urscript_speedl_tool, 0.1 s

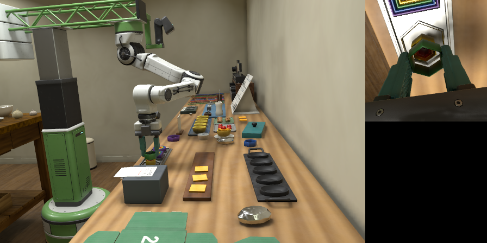R -145 330 1082, 0 100 0, 99 0 -13, 42. Base. Camera 386, -1 20 98, 100 6 0

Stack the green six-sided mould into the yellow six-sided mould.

speedl(in_tool([0.020, -0.009, 0.004, 0.00, 0.00, 0.00]), a=5)
rq_move(156)
set_base([0.000, 0.000, 0.00])
